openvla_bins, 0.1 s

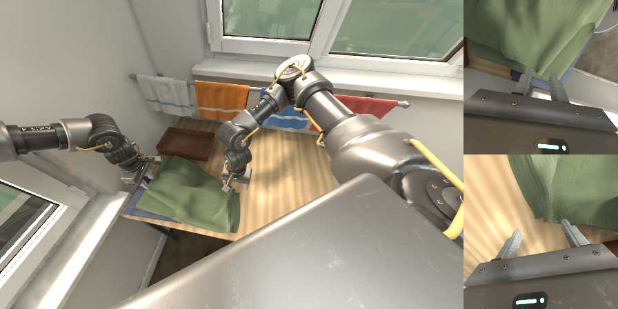R 18 134 673, 0 61 79, -98 -16 12, 80. L -345 111 643, 1 61 80, -7 79 -60, 35. Base. Head -25 53. Camera 723, 0 -61 -79

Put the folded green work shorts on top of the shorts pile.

128 128 128 128 128 128 185 125 128 131 127 134 136 81 128 128 128 128 128
